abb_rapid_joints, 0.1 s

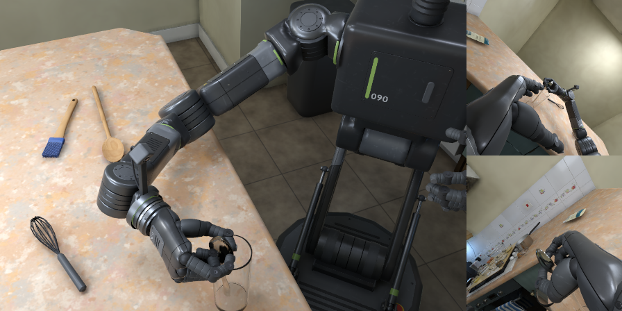R joints 65 37 -36 65 126 -66 11, 598 -155 171, -32 92 -21, 93 35 11, 3, tips 18 33 107, 19 57 106, 6 46 63, -10 43 56, -22 42 51. L joints 44 44 -7 136 -99 59 -90, 378 83 274, -9 -99 -14, -100 9 -2, 96, tips 15 12 123, 21 -106 124, 4 -106 125, -13 -107 122, -28 -104 102. Torso joints 252. Camera 958 -12 773, -65 -28 -71, -40 92 1
T_ROB_R: MoveAbsJ [65.2,36.8,-35.7,64.8,126.5,-65.6,11.0], vmax, fine, tool0;
T_ROB_R: g_MoveTo 2.7;
T_ROB_R: Set_thumb [18.1,33.4,106.6];
T_ROB_R: Set_index [19.4,56.5,105.7];
T_ROB_R: Set_middle [6.1,45.7,63.5];
T_ROB_R: Set_ring [-10.5,42.7,55.9];
T_ROB_R: Set_little [-22.0,41.7,50.7];
T_ROB_L: MoveAbsJ [43.5,44.0,-7.2,136.0,-98.8,58.5,-89.6], vmax, fine, tool0;
T_ROB_L: g_MoveTo 96.0;
T_ROB_L: Set_thumb [15.0,11.9,123.1];
T_ROB_L: Set_index [21.1,-105.6,124.2];
T_ROB_L: Set_middle [4.0,-106.2,125.3];
T_ROB_L: Set_ring [-12.6,-106.9,121.5];
T_ROB_L: Set_little [-28.2,-104.4,102.2];
Set_torso [251.7];

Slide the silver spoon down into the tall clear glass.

T_ROB_R: MoveAbsJ [64.9,36.5,-35.6,64.3,126.4,-65.8,10.5], vmax, fine, tool0;
T_ROB_R: g_MoveTo 0.0;
T_ROB_R: Set_thumb [17.0,39.9,101.7];
T_ROB_R: Set_index [19.8,52.6,104.9];
T_ROB_R: Set_middle [6.1,44.5,62.5];
T_ROB_R: Set_ring [-10.7,42.5,55.9];
T_ROB_R: Set_little [-21.2,40.9,51.3];
